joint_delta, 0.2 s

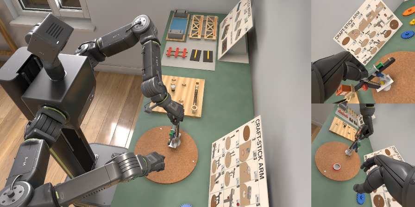R joints 135 67 -130 111 -60 52 156, 478 -241 197, 0 0 -100, 56 83 0, 47, tips 13 10 104, 20 69 106, 5 69 105, -9 34 55, -18 33 50. L joints 116 19 -111 104 73 -64 82, 527 -14 173, 0 0 -100, -99 16 0, 0, tips 12 -35 105, 15 -42 105, 6 -37 58, -8 -35 52, -18 -34 47. Torso joints 656. Base. Camera 604 -599 1014, -16 62 -77, 98 20 -5

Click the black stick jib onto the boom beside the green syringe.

R500500500500500500500501t500500500i500500500r500500500l500500500 L503500503497506498495500t502488496i501511496m500500497r500500498l500500499 B500500500
